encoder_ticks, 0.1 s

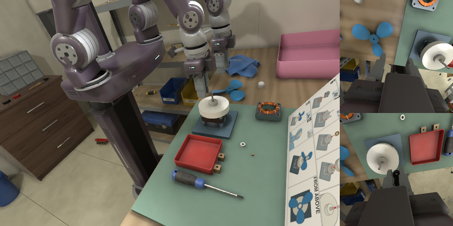R joints -21 26 16 114 1 24 20, 384 -64 187, 0 1 -100, -1 -100 -1, 17. L joints -10 18 32 103 0 27 9, 402 129 180, 0 0 -100, -1 -100 0, 51. Torso joints 800. Base. Camera 584 -545 497, -49 66 -57, 87 43 -24
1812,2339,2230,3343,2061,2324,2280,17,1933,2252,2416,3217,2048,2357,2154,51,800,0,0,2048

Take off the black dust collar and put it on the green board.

1882,2332,2271,3389,2053,2244,2218,0,1850,2261,2402,3198,2057,2381,2229,51,800,0,0,2048
